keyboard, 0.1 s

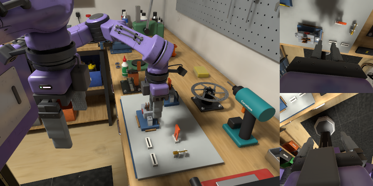R -133 247 275, 0 100 0, -1 0 -100, 94. L 50 402 497, 1 100 1, 20 1 -98, 30. Base. Camera 527, 0 55 83, 100 1 0

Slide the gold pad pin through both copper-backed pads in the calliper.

L> d7 f7 s16 z2
